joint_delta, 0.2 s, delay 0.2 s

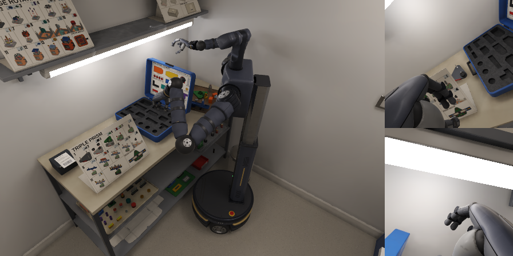R joints 54 108 -58 122 13 -37 118, 517 -519 452, 75 2 -66, 54 -59 60, 54, tips 15 13 124, 24 82 126, 7 81 126, -10 40 66, -21 39 60. L joints 58 54 -31 134 69 -100 41, 437 202 385, 0 0 -100, -94 34 0, 21, tips 15 -29 125, 24 -65 125, 7 -65 125, -10 -41 66, -21 -39 60. Torso joints 841. Base. Camera 104 1306 1192, 11 -76 -64, -99 -16 2

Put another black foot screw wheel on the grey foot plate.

R500500501501500499499501t500500500i500500500m500500500r500500500l500500500 L499501501500500501499501t500500500i500500500m500500500l499500499 B500500511
